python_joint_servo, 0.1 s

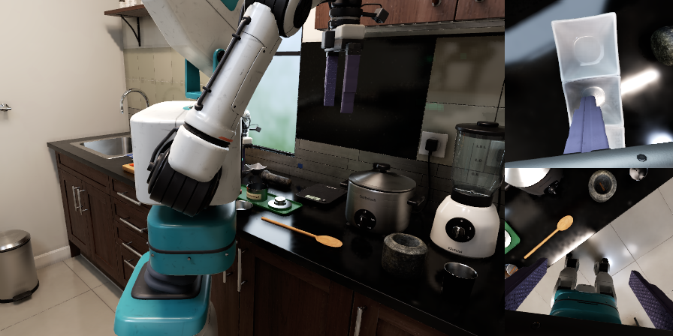R joints 154 -5 -119 59 -21 103 -126, 371 29 432, 0 0 -100, 0 -100 0, 128. L joints 71 99 -90 45 -75 79 -29, 171 806 34, -1 0 -100, 45 -89 -1, 0. Torso joints 391. Base. Camera 125 -754 511, 6 96 -29, 100 -6 2
right.servo_j([2.683, -0.079, -2.082, 1.031, -0.368, 1.792, -2.204])
right.gripper.move(0.128)
left.servo_j([1.236, 1.728, -1.572, 0.781, -1.302, 1.377, -0.500])
left.gripper.move(0.000)
torso.move(0.391)
base.move(0.000, 0.000, 0.000)

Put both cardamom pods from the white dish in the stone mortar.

right.servo_j([2.682, -0.082, -2.082, 1.027, -0.368, 1.794, -2.204])
left.servo_j([1.233, 1.728, -1.570, 0.810, -1.303, 1.371, -0.475])
left.gripper.move(0.003)
base.move(0.000, 0.000, -0.001)
